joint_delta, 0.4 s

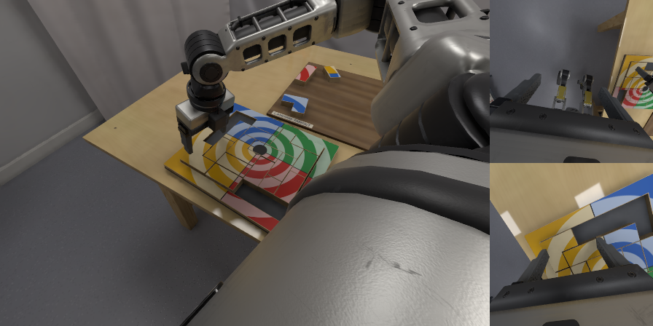R joints 103 62 -114 121 76 -69 -118, 415 -251 828, 23 0 -97, -2 -100 0, 91. L joints 127 33 -99 100 -57 97 -113, 388 112 1068, 0 0 -100, 0 -100 0, 110. Torso joints 323. Base. Head -46 52. Camera 93 -54 1190, 43 -45 -78, -72 -70 0

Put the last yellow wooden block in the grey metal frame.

R535606491406592413694500 L500500500501500500501500 B500500500 E501500
